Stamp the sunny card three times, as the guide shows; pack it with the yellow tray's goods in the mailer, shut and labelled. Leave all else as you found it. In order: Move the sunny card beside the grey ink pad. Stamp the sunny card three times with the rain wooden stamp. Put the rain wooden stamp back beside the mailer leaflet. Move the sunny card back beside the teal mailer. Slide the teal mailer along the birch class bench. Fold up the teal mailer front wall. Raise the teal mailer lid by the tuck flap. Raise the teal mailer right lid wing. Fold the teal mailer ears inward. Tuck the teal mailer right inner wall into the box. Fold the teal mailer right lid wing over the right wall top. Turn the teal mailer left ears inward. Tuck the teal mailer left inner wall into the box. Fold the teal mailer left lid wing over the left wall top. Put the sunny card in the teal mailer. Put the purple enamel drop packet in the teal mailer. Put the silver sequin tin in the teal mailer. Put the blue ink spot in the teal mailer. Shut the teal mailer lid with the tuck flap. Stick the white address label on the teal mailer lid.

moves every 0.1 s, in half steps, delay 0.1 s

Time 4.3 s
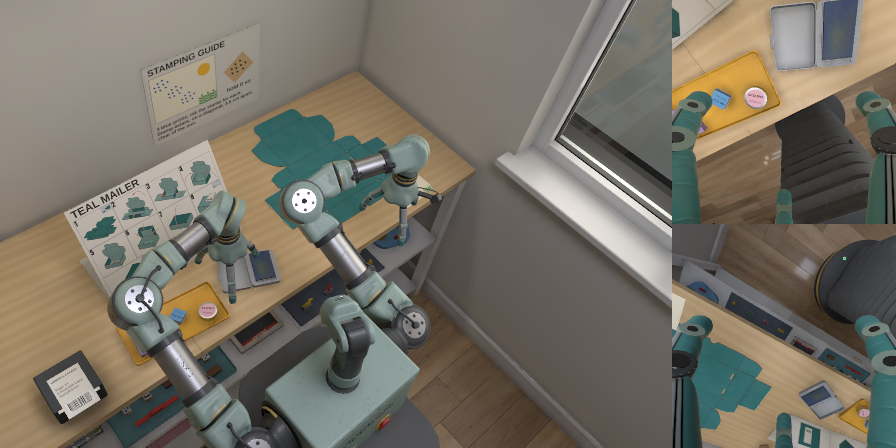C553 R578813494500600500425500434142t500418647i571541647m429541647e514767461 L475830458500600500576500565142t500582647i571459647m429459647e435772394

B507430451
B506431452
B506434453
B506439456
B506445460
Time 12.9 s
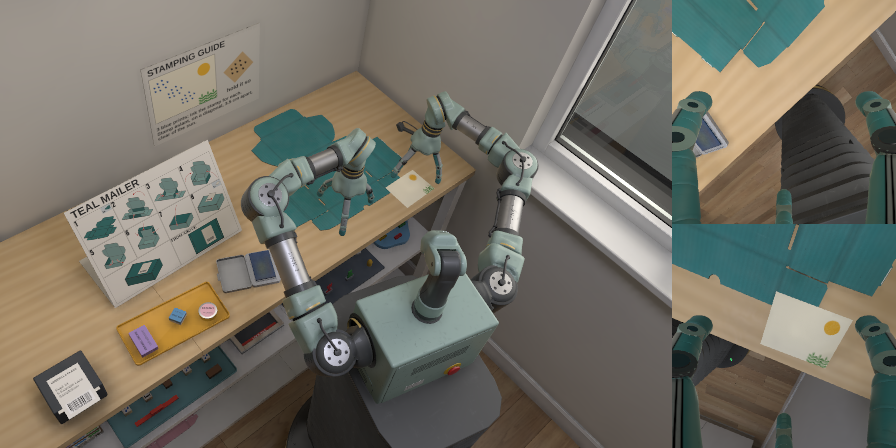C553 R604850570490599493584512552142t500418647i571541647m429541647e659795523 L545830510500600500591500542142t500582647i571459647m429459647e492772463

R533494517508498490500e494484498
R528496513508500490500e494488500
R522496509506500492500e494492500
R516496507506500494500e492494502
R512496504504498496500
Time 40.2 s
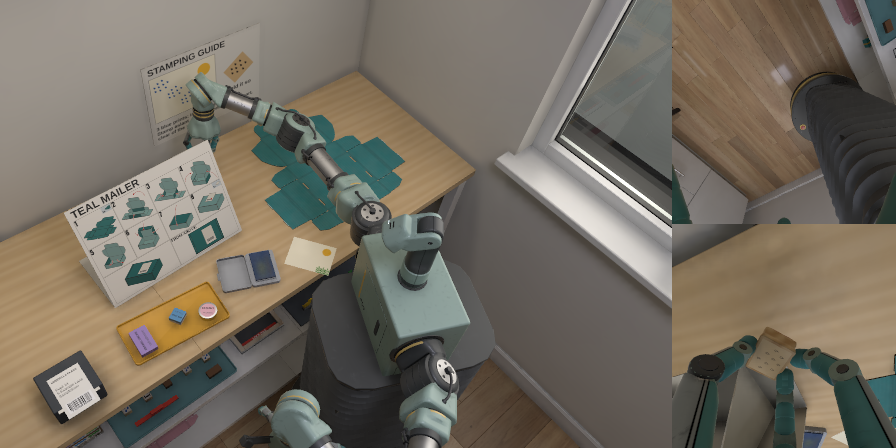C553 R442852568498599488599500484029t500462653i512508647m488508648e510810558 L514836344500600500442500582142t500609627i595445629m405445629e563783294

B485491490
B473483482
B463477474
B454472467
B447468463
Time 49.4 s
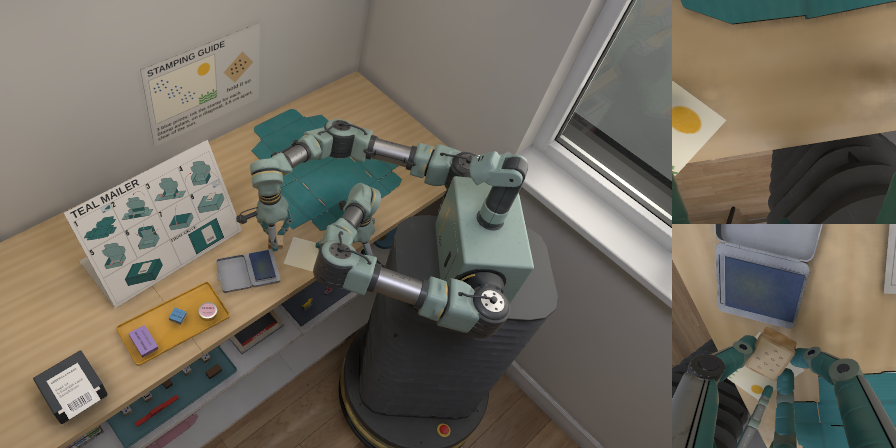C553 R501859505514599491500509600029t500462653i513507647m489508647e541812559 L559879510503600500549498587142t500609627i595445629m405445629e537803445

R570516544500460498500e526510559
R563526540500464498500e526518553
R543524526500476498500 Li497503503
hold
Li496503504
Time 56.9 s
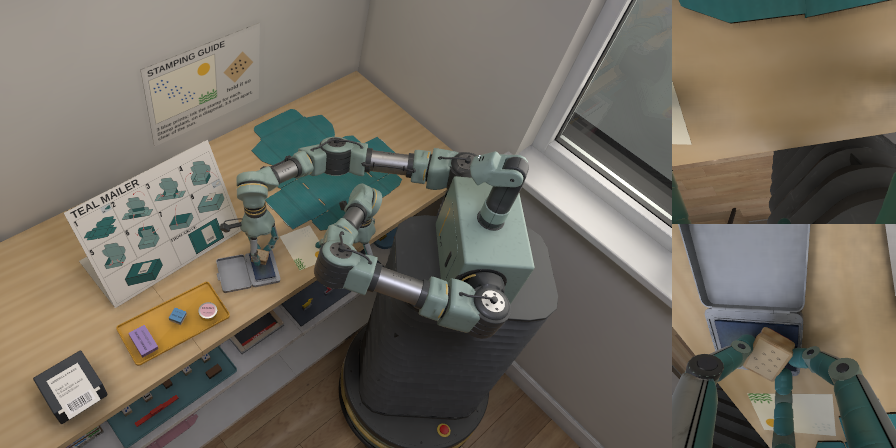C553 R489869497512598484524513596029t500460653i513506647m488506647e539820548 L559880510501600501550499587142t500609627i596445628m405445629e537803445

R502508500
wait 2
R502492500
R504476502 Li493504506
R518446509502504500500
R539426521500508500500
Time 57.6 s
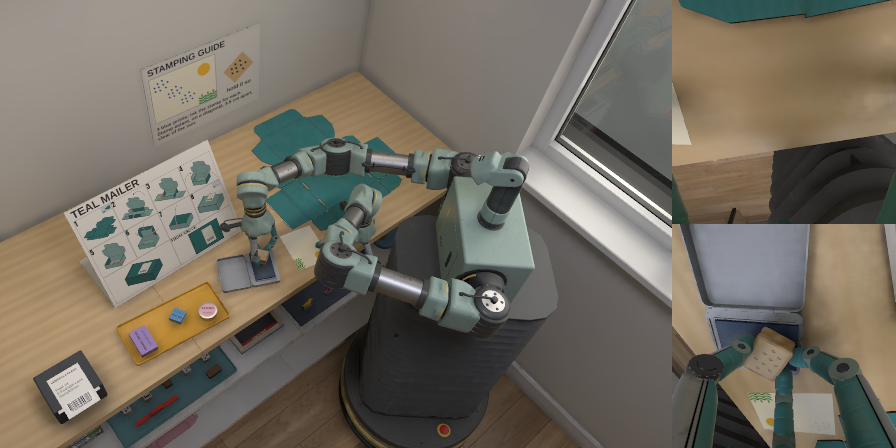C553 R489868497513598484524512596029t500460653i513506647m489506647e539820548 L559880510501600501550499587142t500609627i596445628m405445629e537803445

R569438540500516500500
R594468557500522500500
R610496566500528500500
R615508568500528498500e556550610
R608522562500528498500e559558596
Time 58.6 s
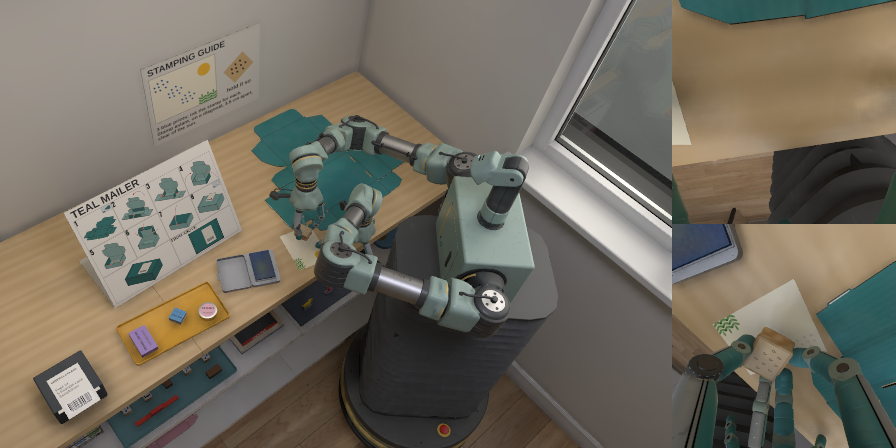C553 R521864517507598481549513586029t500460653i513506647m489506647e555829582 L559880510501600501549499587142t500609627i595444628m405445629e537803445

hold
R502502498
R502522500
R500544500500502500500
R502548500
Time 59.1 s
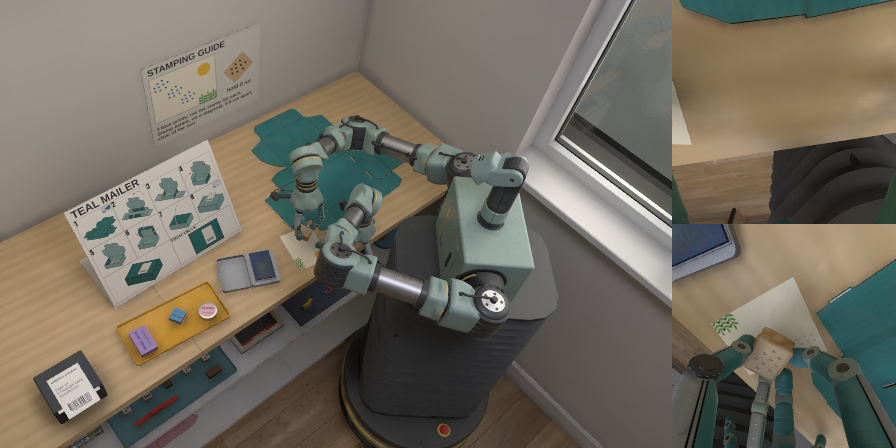C553 R521865517508598481549513586029t500460653i513506647m489506647e555830582 L559880510501600501550499587142t500609627i596445628m405445629e537803445

R500536498
R502518498 Li494504506
R500510498
R502506498
R500506498
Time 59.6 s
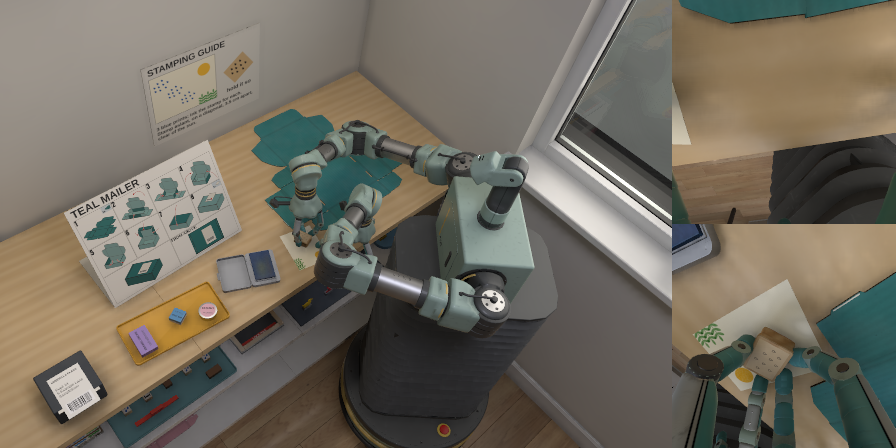C553 R521873517508598481550512586029t500460653i513506647m489506647e556835582 L559880510501600501550499587142t500609627i596444628m405445629e537803445

R500506498
R500508500 Li492505507
hold
hold
Li492505507
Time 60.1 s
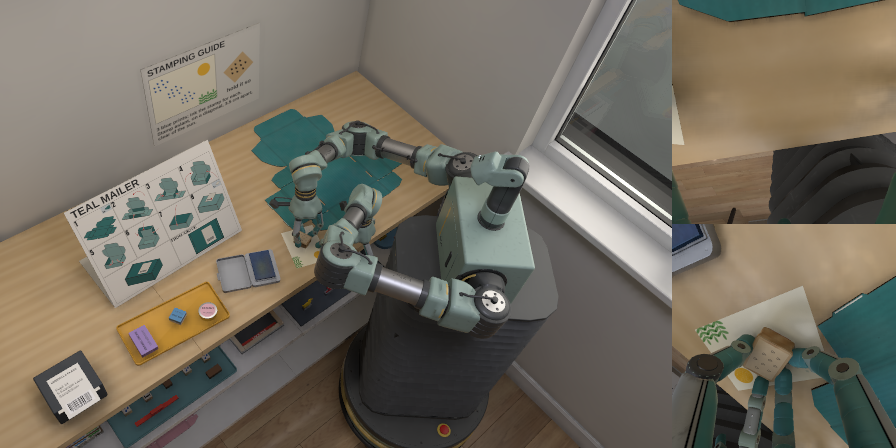C553 R521873517507598481550513586029t500459653i513506647m488506647e557835582 L559880510502600501550499587142t500609627i596445628m405445629e537803445

hold
hold
R502504500 Li492504507
R504500500
hold
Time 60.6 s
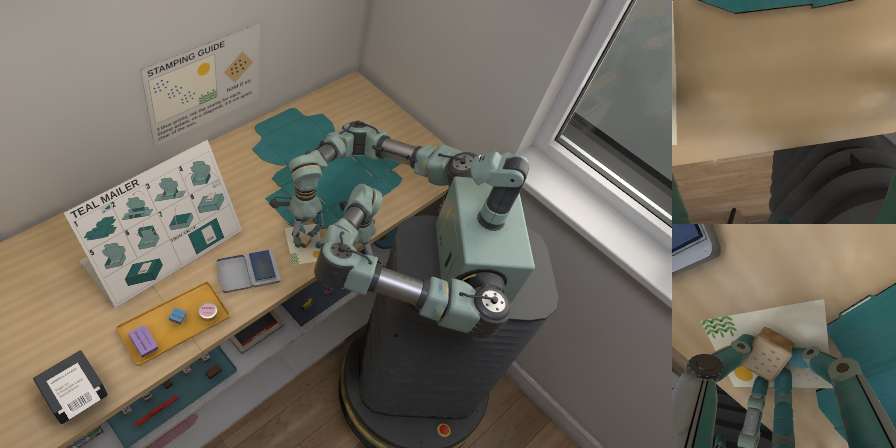C553 R521873517507598481550513586029t500459653i513505647m488506647e557835583 L559880510501600501550499587142t500609627i596445628m405445629e537803445

R504498498
R502496498
R502494498
R502492500500500500500
R502490500
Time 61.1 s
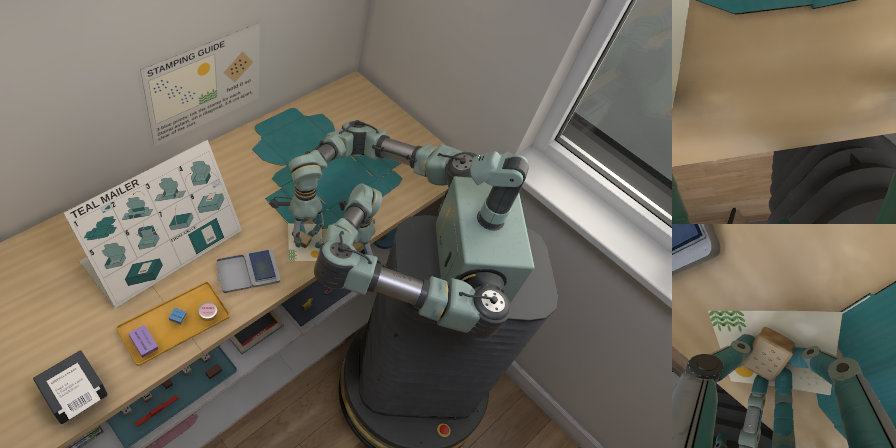C553 R521873517507598481550513586029t500460653i513506647m489506647e557835583 L559880510501600501550499587142t500609627i596444628m405445629e537803445

R502488498
R502484498 Li491505508
R500478498
R500472498 Li491506508
R502464498
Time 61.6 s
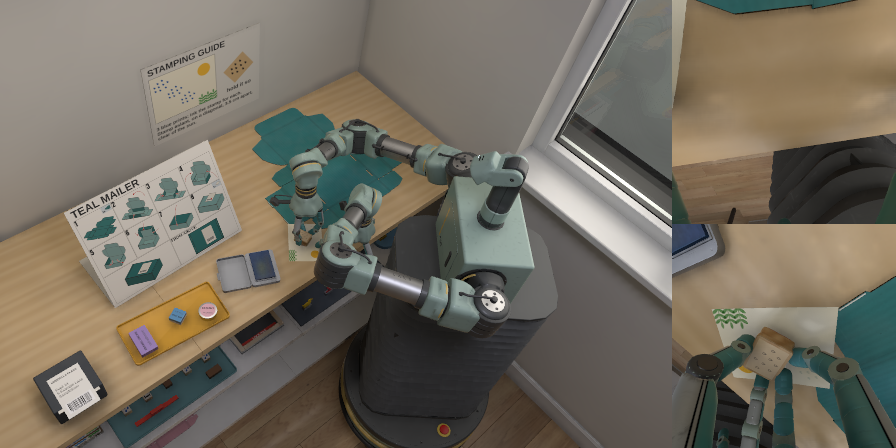C553 R521871517507598481550513586029t500460653i513506647m489506647e556833583 L559880510501600501550499587142t500609627i596444628m405445629e537803445

R502454498
R502446498 Li490506508
R500446498
R502460498
hold
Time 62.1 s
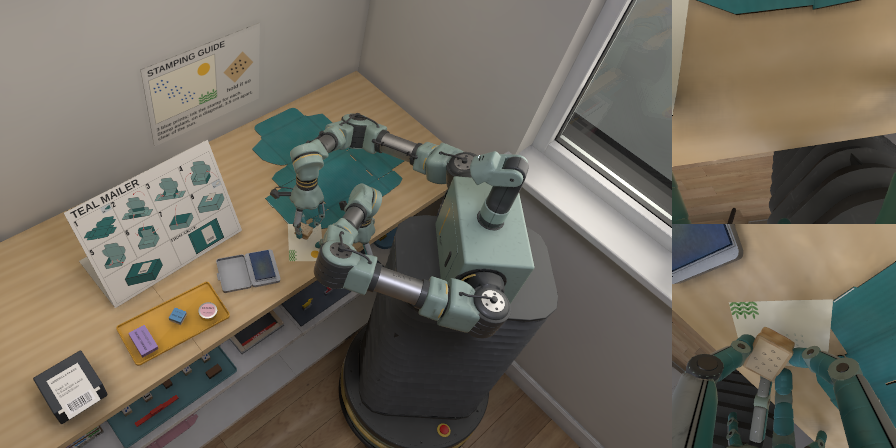C553 R521862517507598481550513586029t500460653i513506647m489506647e555827583 L559880510501600501549499587142t500609627i595445628m405445629e537803445

hold
hold
R475480483500492500500 L508510488
R451468468500482500500e462470449 L509508480
R424470451500476500500 L509508472i491505507
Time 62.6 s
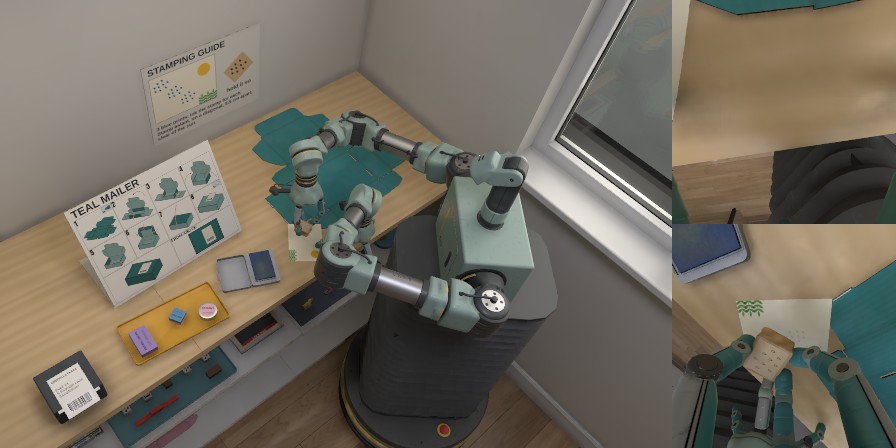C553 R519858516508598481548513587029t500460653i513506647m489506647e554825582 L559880510501600501550499587142t500609627i596446629m405445629e537803445

R414490441502476500500 L509508468
R406504439502476500500 L509508468i490502507
R404508437500478502500 L509508468i490500507
R404508439500478502500 L507508468i490499506
R410508441500480502500 L507506470i490499506
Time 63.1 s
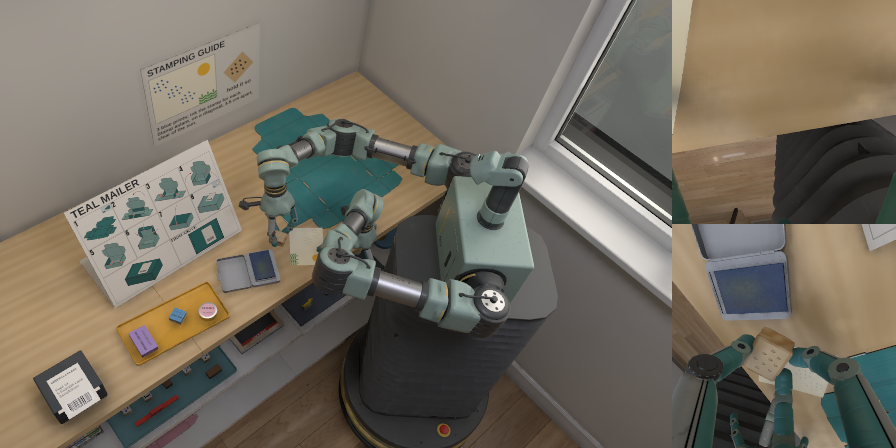C553 R500856504512598483532512594029t500460653i513506647m489506647e543816563 L560880504502600501551498586142t500609627i597448629m405445629e536802441

R436506458500484502500 L505506476i489499507
Li489499507
hold
Li490500507
Li490500507
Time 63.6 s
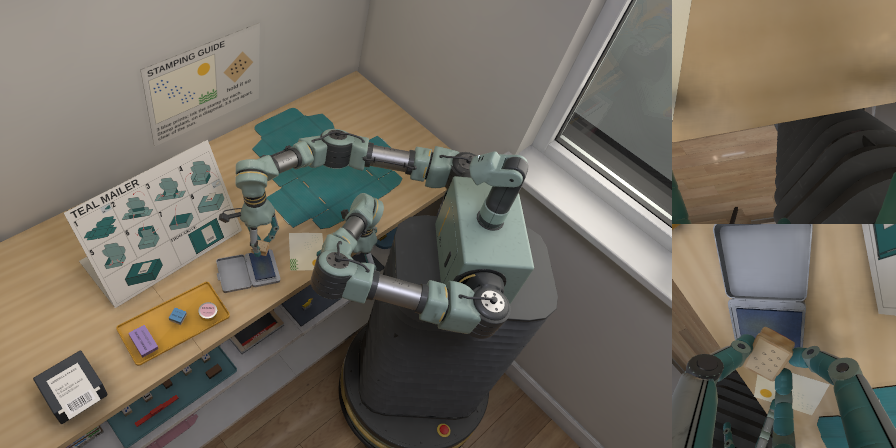C553 R489858497513598484523512596029t500460653i513506647m489506647e538812548 L560880502502600501551498586142t500609627i596444628m405445629e535802438

R502504498 Li490501507
R502532496 L502508494
R502562498 L502510494i490503508
R502568498 L504512494
R502550500 L504514494i490504508
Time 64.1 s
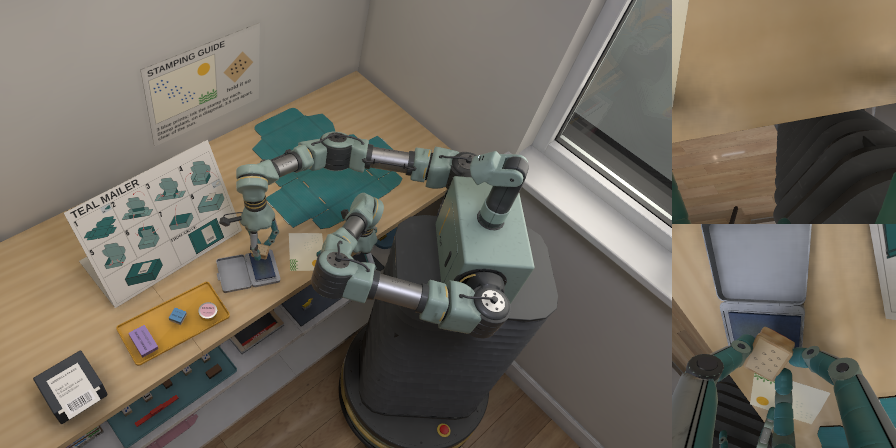C553 R490864497513598484523513596029t500460653i513506647m489506647e538815548 L560880502502600501551498586142t500609627i596443628m405445629e535802438

R500528498
R500516498
Re500512492 Li490505508
hold
hold
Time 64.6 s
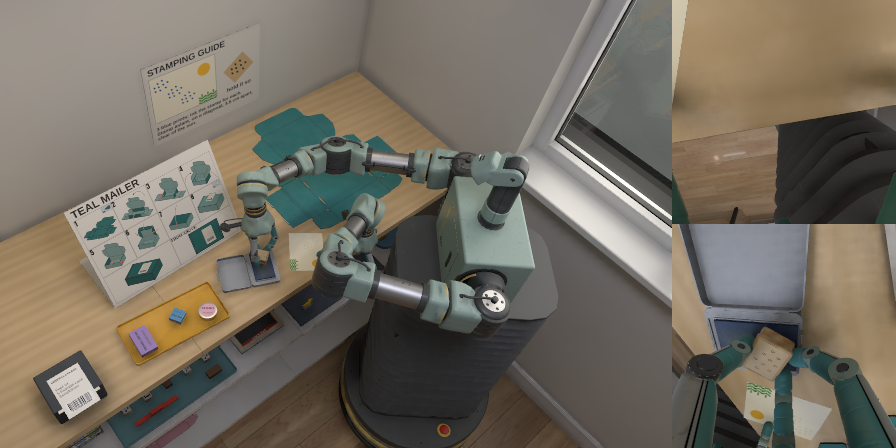C553 R489869498512598484523513596029t500460653i513506647m488506647e539820548 L560880502501600501550499586142t500609627i596443628m405445629e535802438

Li490505509
Li490506508
R502504498
R502492498
R504476500500502500500
R514448501500508500500 Li490505508
R526428505502516500500 Li490505508
R544438510502526500500
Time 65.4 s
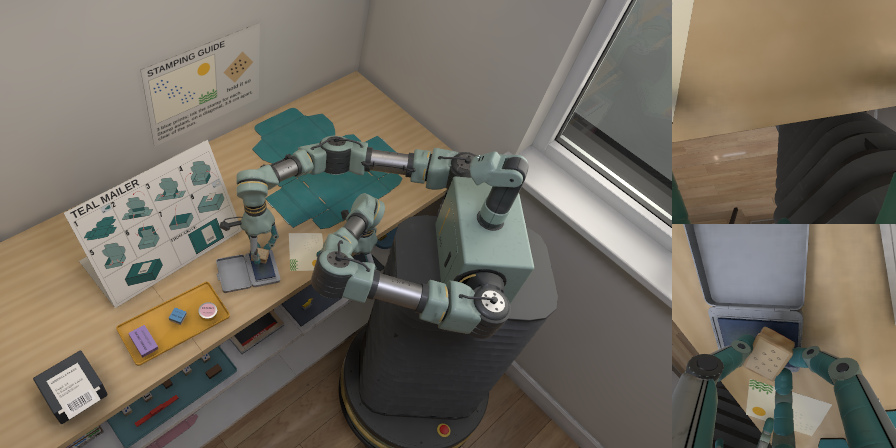C553 R490866498512598484525513596029t500460653i513506647m489506647e539818549 L559880502500600501550499587142t500609627i595445629m405445629e535802438

R559464514502536500500
R567490518502542500500e522540561
R569500518500544500500e524544559 Li490505508
R569504518500544500500e526548553
R569502518500544500500
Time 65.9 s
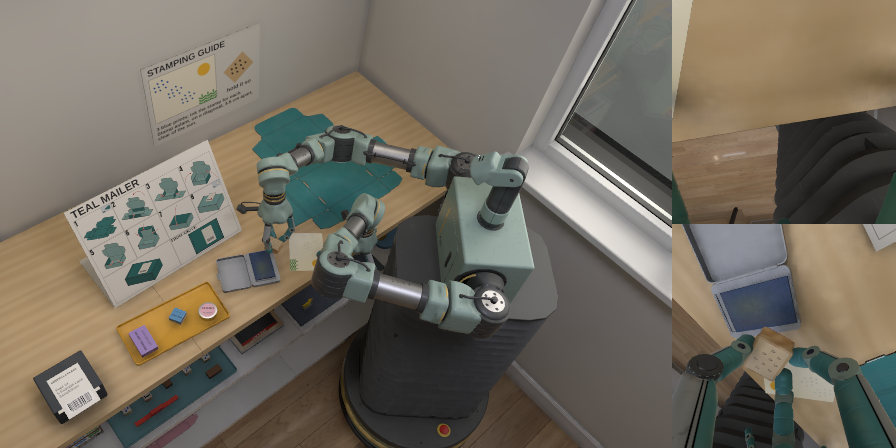C553 R503859501506598482551512585029t500460653i513506647m489506647e544822564 L560880502500600501550499587142t500609627i595445629m405445629e535802438

R569504518500544498500
R567506516498544498500
R565520516498542498500e530536543 Li491505508
R559530514498538498500
R540528509500526498500
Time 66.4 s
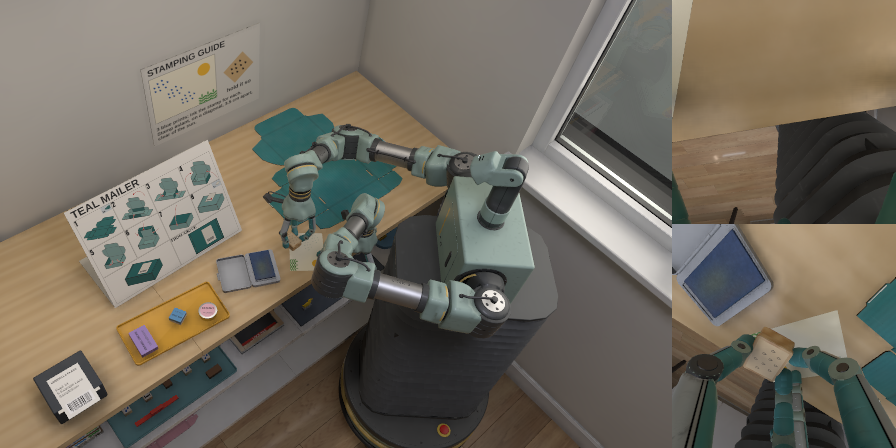C553 R515860505501598480574513566029t500460653i513506647m489506647e549829572 L560880502500600501550499587142t500609627i596445628m405445629e535802438

R520514503
hold
Li489506509
hold
hold
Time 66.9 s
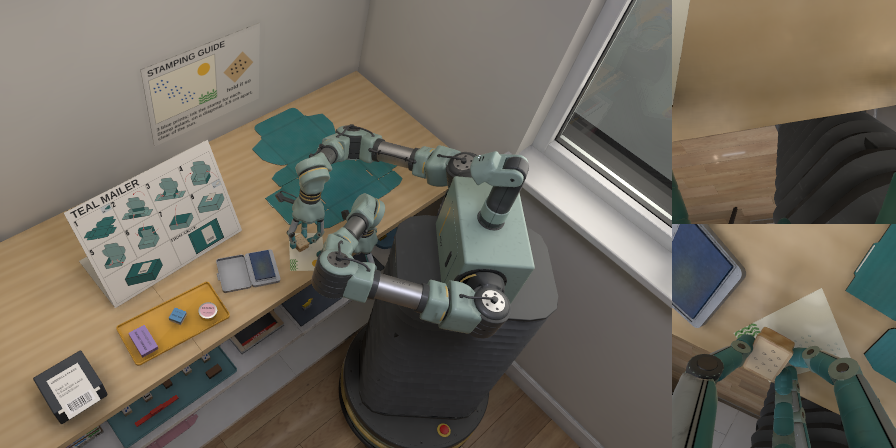C553 R520864506499598480581512557029t500460653i513506647m489506647e551833575 L560880502501600501550499587142t500609627i596445628m405445629e535802438

hold
R502522496
R504544496
R504552496
R502536498
R500518498
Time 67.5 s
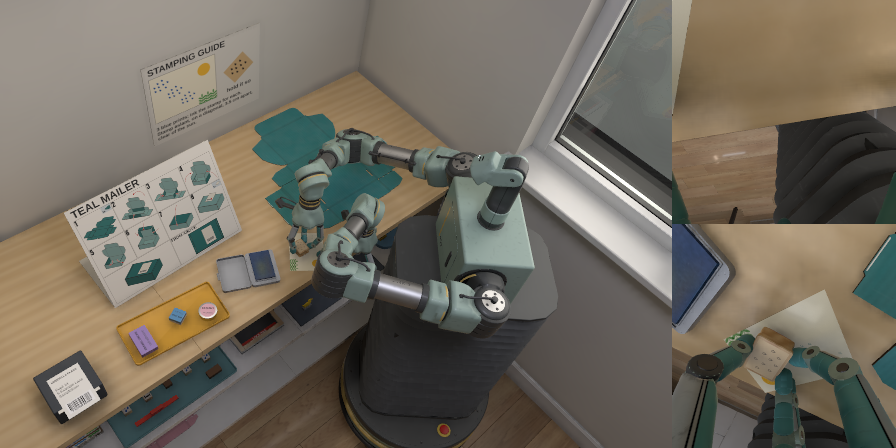C553 R521871506499598480581512557029t500460653i513506647m489506647e553837575 L560880502500600501550499587142t500609627i596445628m405445629e535802438

R500510498
R500506498
R502506498
R502506500 Li489506509
R502506500
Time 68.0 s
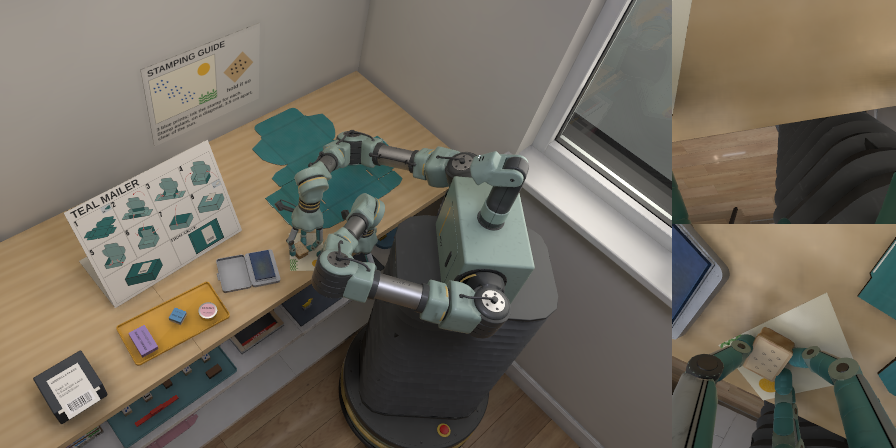C553 R521873506499598480581512557029t500460653i513505647m488506647e553839575 L560880502500600501550499587142t500609627i596445628m405445629e535802438

R502506500
hold
hold
R504504500
R504500500
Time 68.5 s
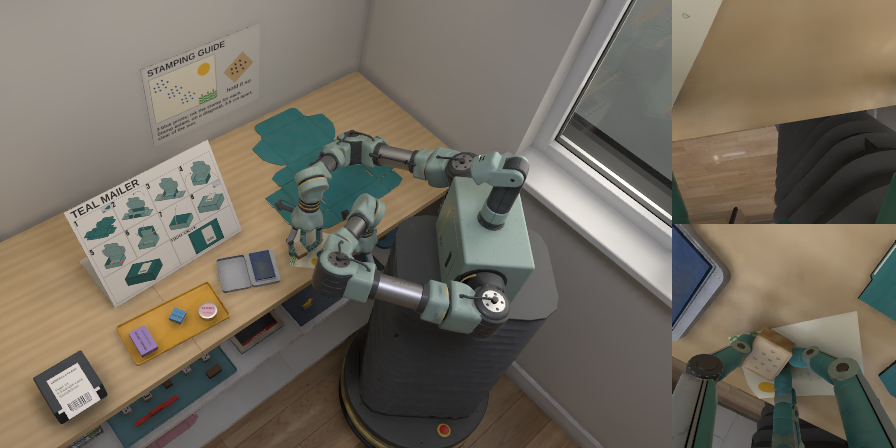C553 R520873506498598480581513557029t500459653i513505647m488506647e553839576 L560880502500600501550499587142t500609627i595445629m405445629e535802438

R504498500
R504496500500498498500
R504496498 Li490505508
R502494498
R502492498
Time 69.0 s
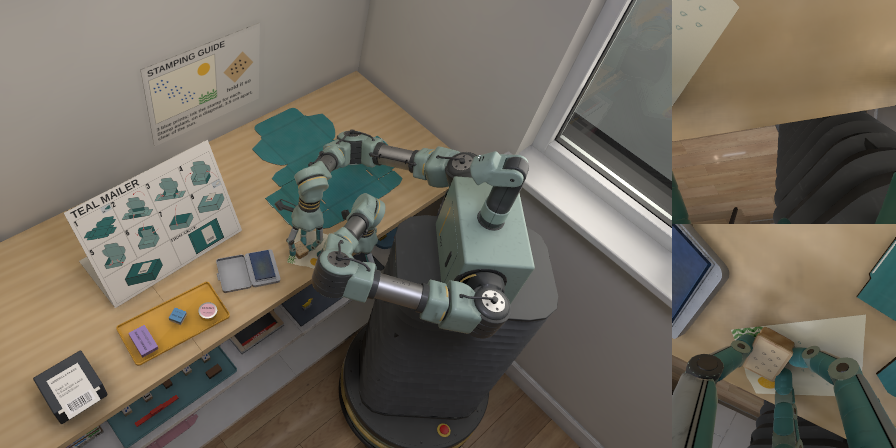C553 R521873506499598479581513558029t500459653i513505647m489506647e553839576 L560880502500600501550499587142t500609627i595445629m405445629e535802438

R500490498
R500488498
R500484498
R502480498 Li491506508
R502472498
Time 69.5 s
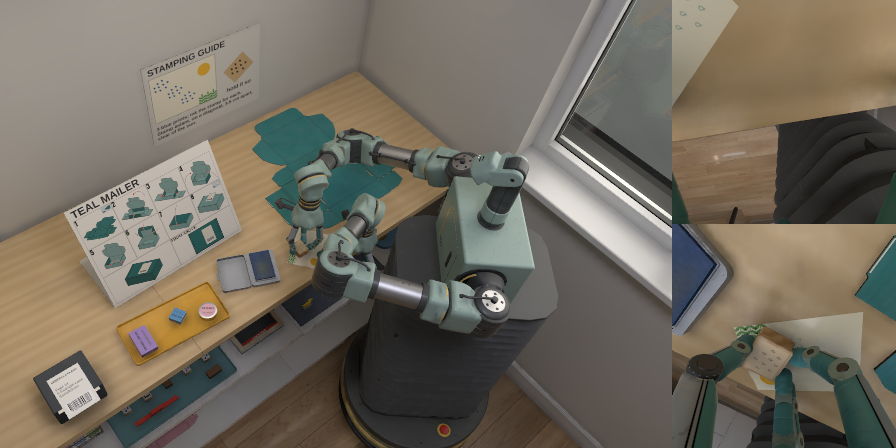C553 R521871506499598480581512558029t500460653i513505647m489506647e553837576 L560880502500600501550499587142t500609627i595445629m405445629e535802438

R502464498
R500452498 Li491505508
R500444498
R500440498
R502456498 Li491505508
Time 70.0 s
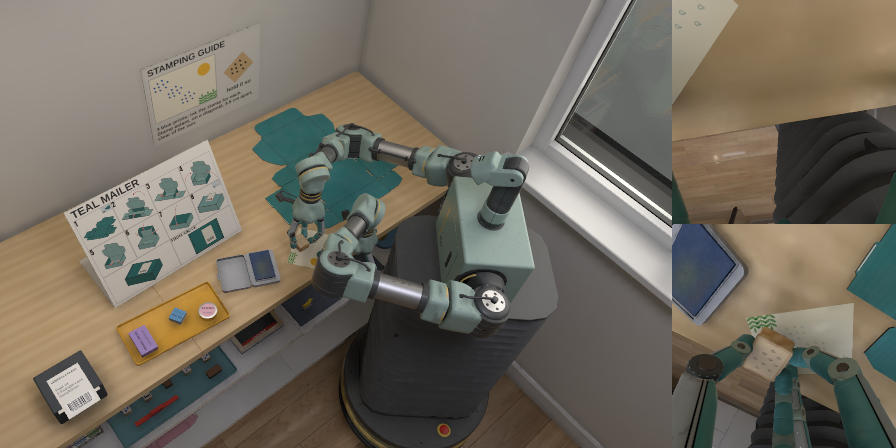C553 R521861506499598479581513558029t500460653i513505647m489506647e551830575 L560880502500600501550499587142t500609627i596445628m405445629e535802438

hold
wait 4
R498498498
hold
hold
hold
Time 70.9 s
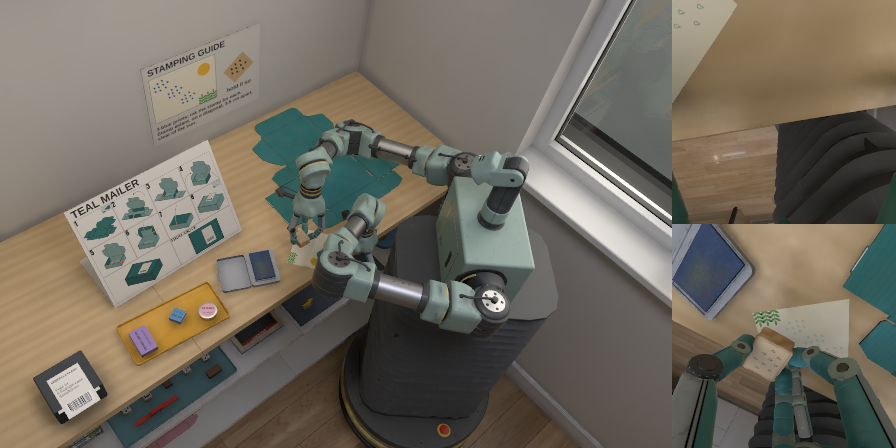C553 R520858506500598480581512558029t500460653i513505647m489506647e550828575 L560880502500600501550499587142t500609627i596445628m405445629e535802438

R502484542502510500500e517496529 L502502494500500492500
R503468586502520500500e534484557 L500492494500500498500
R502456624502530500500 L502476496500500498500i490505508
R505452628502530500500 L504458496500498498500
R507452628502530498500 L501428486500490496500i496501503
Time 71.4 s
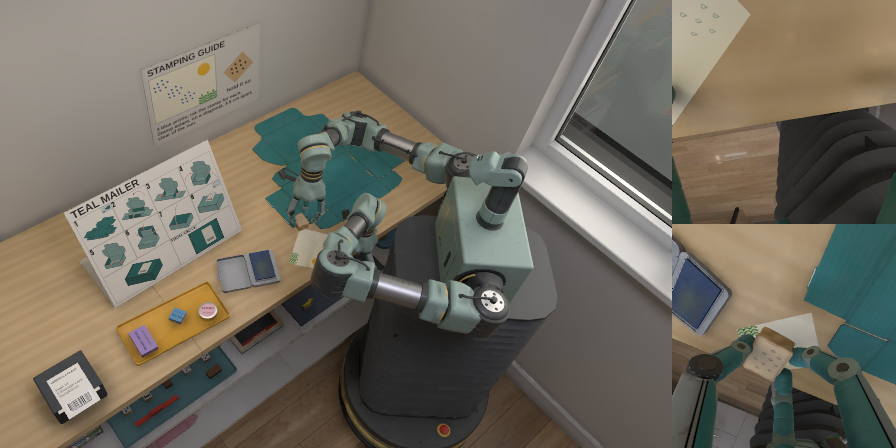C553 R520854521497598481587512548029t500460653i513505647m489506647e555826583 L560878501499600501550500587142t500609627i589449635m405445629e535801438

R506452622504528498500 L497406470500480498500i506497496
R506460604504526498500 L492416458500472498500i508495493
R505468582502520500500 L492444452500470498500i507496494
R504476566502516500500 L492472450500468498500i504498496
R502478564502516500500 L492480450500468500500
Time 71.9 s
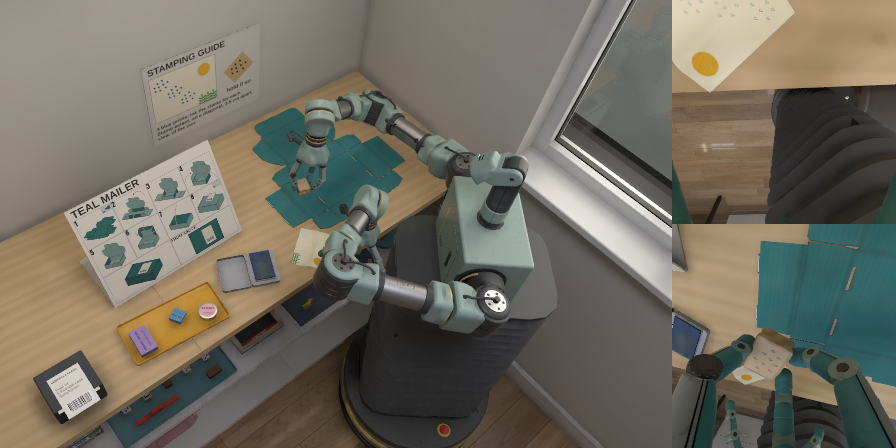C553 R520845544495598483595511530029t500460653i513505647m489506647e567818599 L558863494501600501535499594142t500609627i594445630m405445629e536791430

R504480564502516500500e531490525 L492480452500466500500
R506480564502516500500 L494480452498466500500
R508482564502514500500 L494482452498466500500
R506484564502516500500 L494484452498468500500
R508486564500516500500 L492482452500468500500
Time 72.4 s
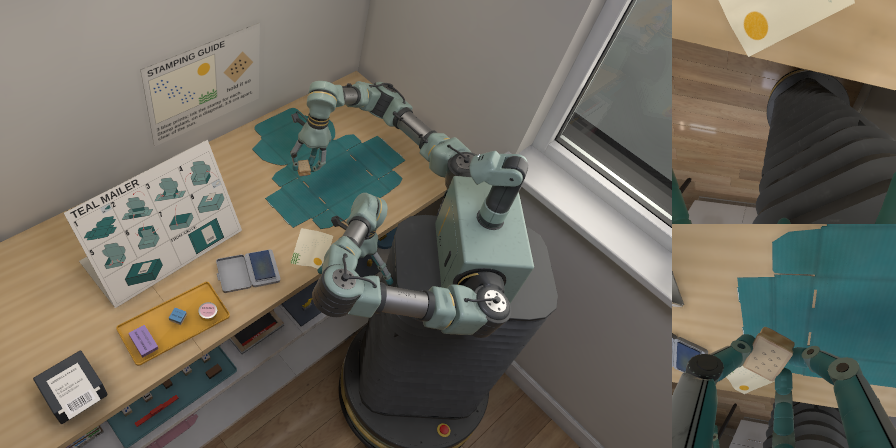C553 R521842559493599484598510519029t500460653i513505647m489506647e575815605 L557860484500600501510499599142t500609627i595445629m405445629e536790419

R508488564500516500500 L492482452500468500500
R508488566500516500500 L492482452500468500500
R508488566502516502500 L492482452500468500500
R510490566502516502500 L492482452500466500500
R512492566502516502500 L492482452500466500500
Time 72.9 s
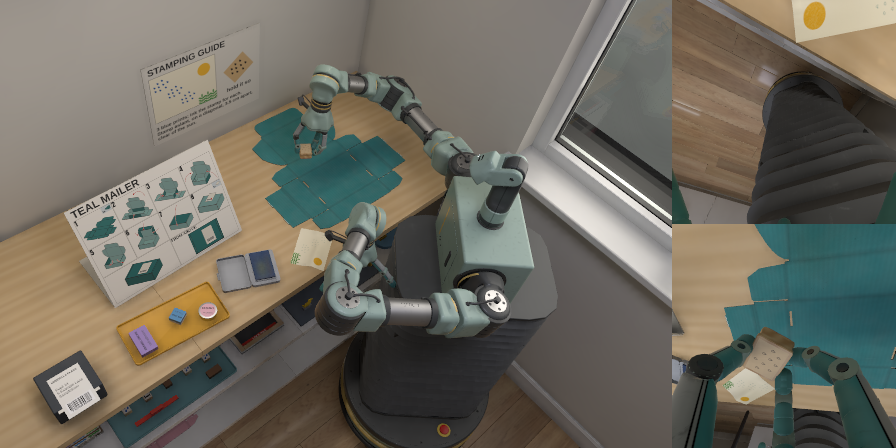C553 R522839574491599485599510507029t500460653i513505647m489506647e583812610 L555856474500600501486499599142t500609627i595445629m405445629e538789407

R512494566500516500500 L494484452500468500500
R512494564500514500500 L494482452498468500500
R512496564500514500500 L494482452498468500500
R512498564502516500500 L492482452500466500500
R512500566502516500500 L492482452500468500500
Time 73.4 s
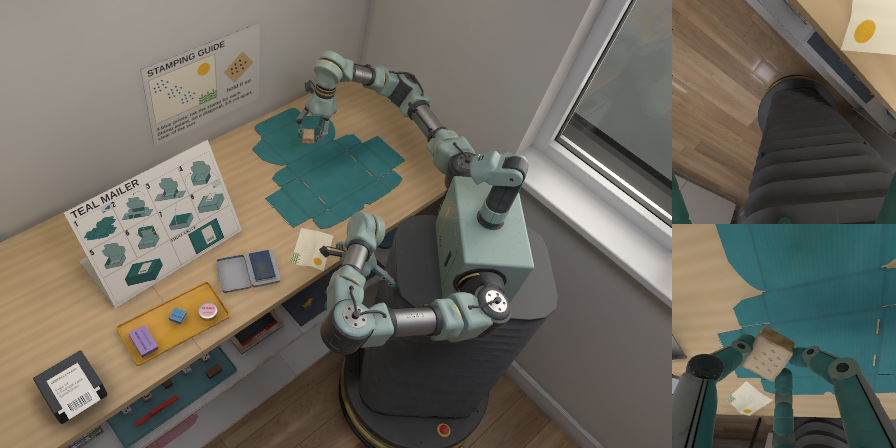C553 R524839589489598487599510496029t500460653i513505647m489506647e591811614 L553853464500600500462500592142t500609627i595445629m405445629e541788396

R514502566500516502500 L492482450500468500500
R516502563500514502500 L492482452498468500500
R516506563500516502500 L492484452500466500500
R516506563500516500500 L494484452500468500500
R516508563500516500500 L492484452500468500500
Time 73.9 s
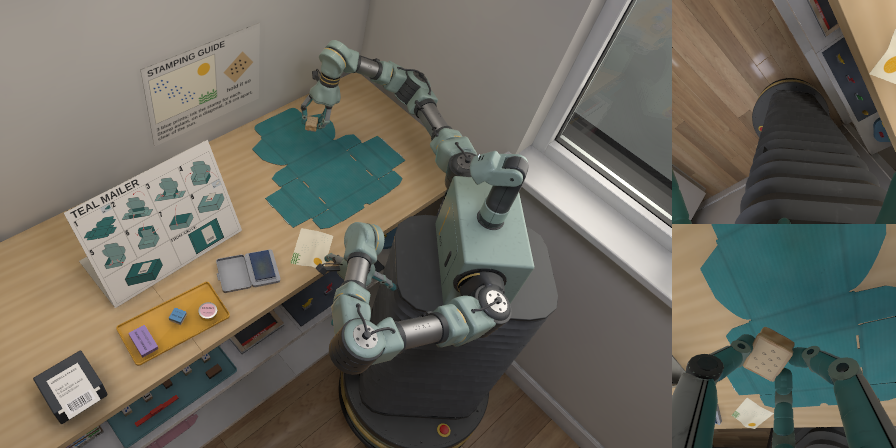C553 R526840603487598488598511484029t500460653i513505647m489506647e598810617 L551849454500600501440500580142t500609627i595445629m405445629e545787385

R516506563500514500500 L492482452500468500500
R516508563502514502500 L492482452498466500500
R516508563502516502500 L494482452498466500500
R518510561500516502500 L494482452500468500500
R518510563500516502500 L494482452500468500500
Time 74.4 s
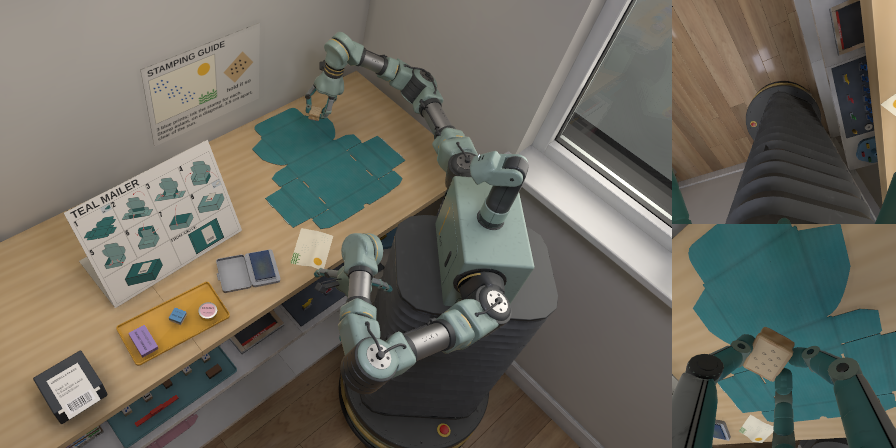C553 R529843618485598490595511473029t500460653i513505647m489506647e603811619 L549846444500600500422500562142t500609627i595445629m405445629e551786374

R518510561500514502500 L492482452500468500500
R516508563500514502500 L492482452500468500500
R516510563500514500500 L492482452500468500500
R516510563500516500500 L492482452500468500500
R518510561500516500500 L492484452498466500500
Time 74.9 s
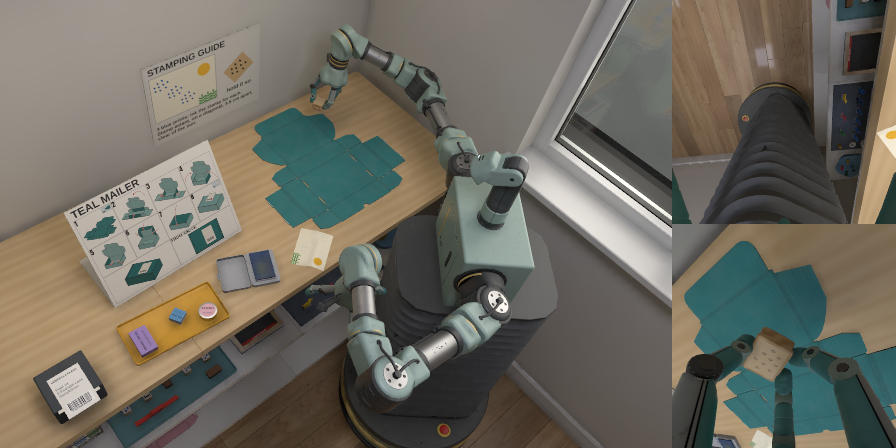C553 R532846632483598490592512462029t500460653i513505647m489506647e607811620 L547842434500600501409500542142t500609627i595445629m405445629e558786365

R518508561500516502500 L492484452498466500500
R516508559500514502500 L494484454498468500500
R511506542 L497488468500478500500
L499492482
hold
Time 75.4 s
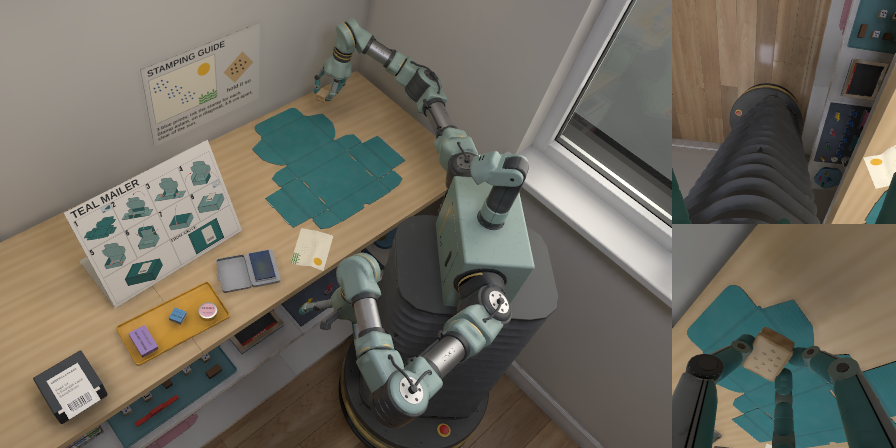C553 R535848645482598491587512453029t500460653i513505647m489506647e607811620 L545839425500600500402500520142t500609627i595445629m405445629e565787357

hold
hold
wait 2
R504494498
R504492496
hold
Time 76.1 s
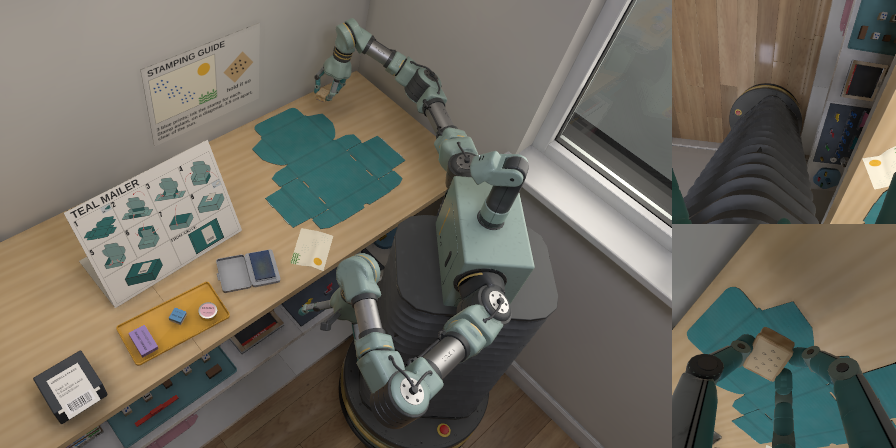C553 R535848645482598492587512453029t500460653i513505647m489506647e607811620 L545839425500600500402500520142t500609627i595445629m405445629e565786357

hold
hold
hold
B506504505
B516511514
B528520524
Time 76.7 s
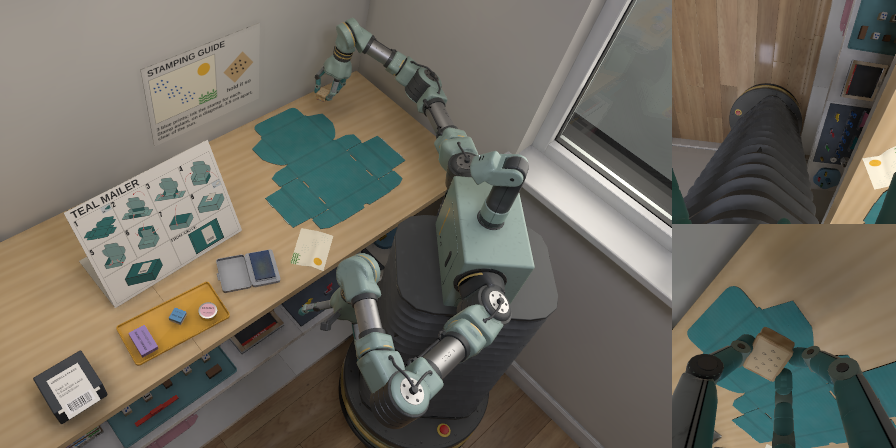C553 R535848644482598492588512453029t500460653i513505647m489506647e606810619 L545839425500600500402500520142t500609627i595445629m405445629e565786357

B538528533
B546534540
R498496494 B552538545
R504496500500502500500 B554540548
B553540547
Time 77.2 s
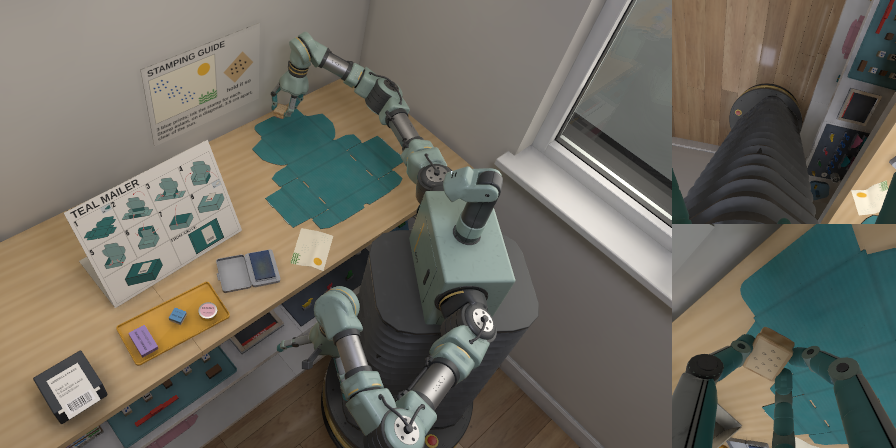C553 R496848616483598490593512464029t500460653i513505647m489506647e570811601 L532840400500600500400500508142t500609627i595445629m405445629e561787335

R508496502 B549537544
B543532538
B534525531
B524517521
B512508511
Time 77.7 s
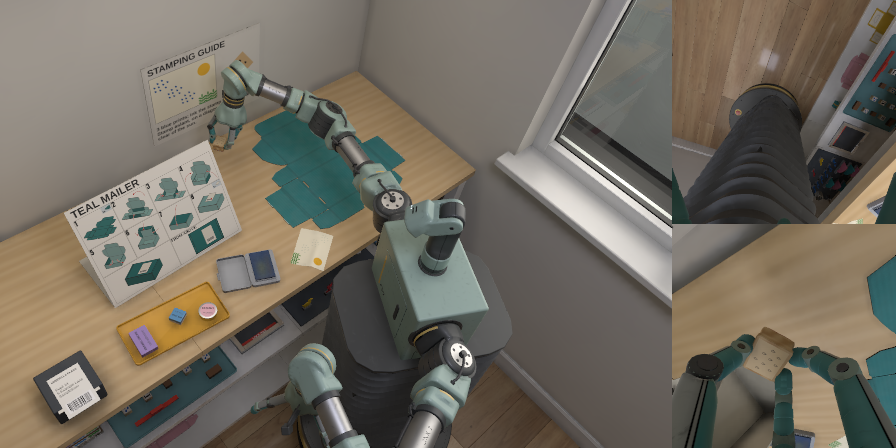C553 R454848577485598488597512477029t500460653i513505647m489506647e531810573 L521840368500600501400500494142t500609627i595445629m405445629e558786309

hold
hold
hold
hold
hold
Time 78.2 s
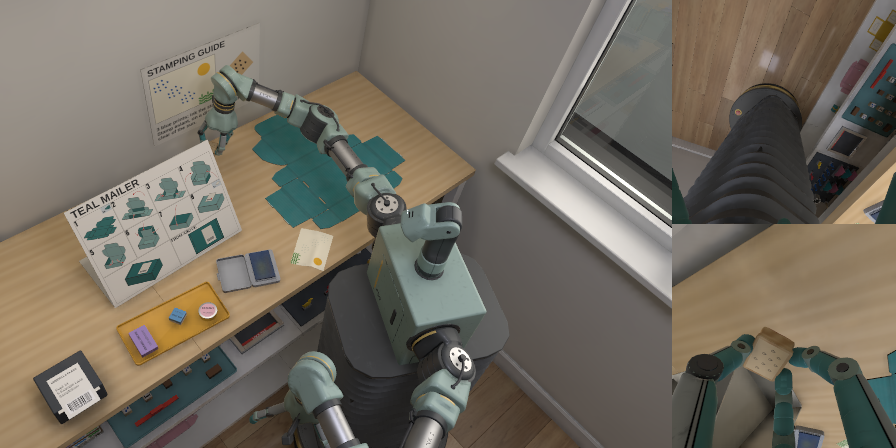C553 R450848574485598487597512478029t500460653i513505647m489506647e526810569 L521839365500600500400500492142t500609627i595445629m405445629e558786305

hold
hold
hold
hold
hold
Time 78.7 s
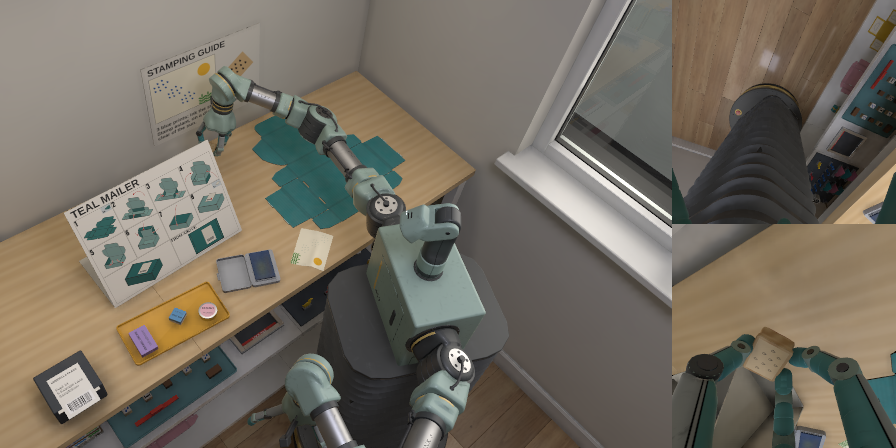C553 R450848573485598487597512479029t500460653i513505647m489506647e525811569 L520839364500600500400500492142t500609627i595445629m405445629e558786305

hold
R475526481
R451558464
R432582452500498500500
R434584456
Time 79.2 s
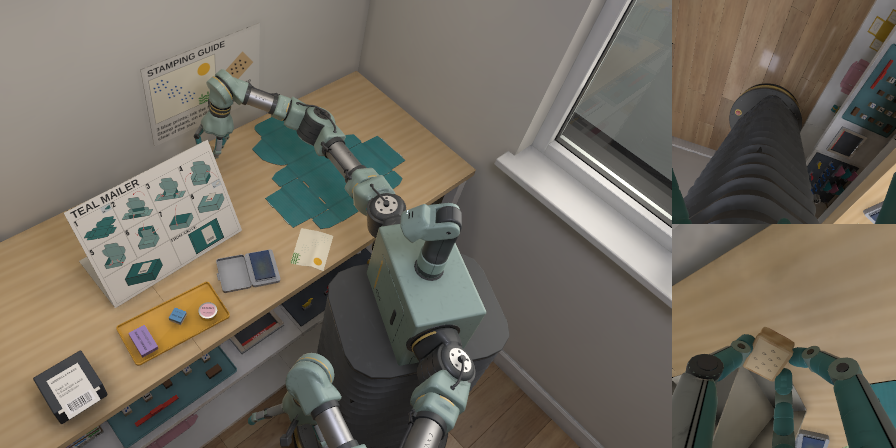C553 R446852570485598487597512479029t500460653i513505647m489506647e522812567 L520839364500600500400500492142t500609627i595445629m405445629e558786305

R451574466
R471562477
R490548488
R498540496
R502530498
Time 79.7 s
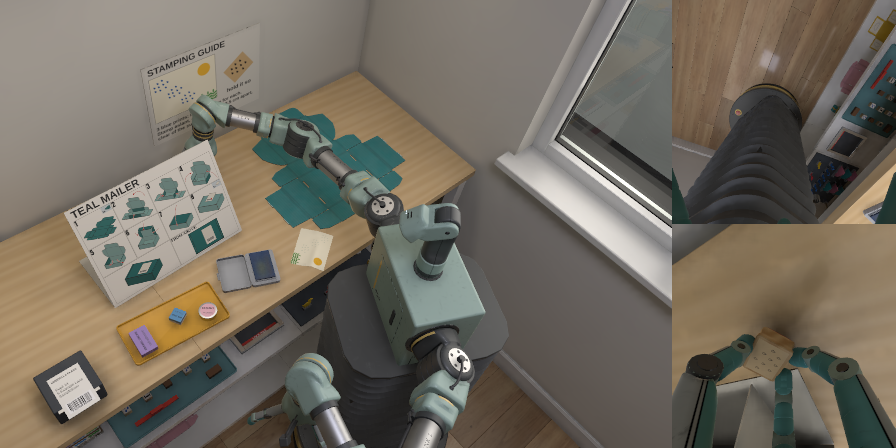C553 R436868564485598487597512479029t500460653i513505647m489506647e514819561 L520839364500600500400500492142t500609627i595445629m405445629e558786305

R502522498
hold
hold
hold
Rt500502499i498502500m500501500
